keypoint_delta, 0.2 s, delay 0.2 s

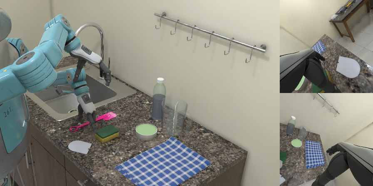R -152 575 1168, 0 100 0, 100 0 -7, 96, tips 15 -12 123, 21 106 124, 4 106 125. L -194 865 1314, 0 100 0, -66 0 75, 71, tips 15 12 123, 15 -105 124, 6 -44 74. Camera 950, 2 47 88, 100 -4 0

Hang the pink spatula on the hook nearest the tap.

L498511530517501484488501516t500483498i500512501m500500500
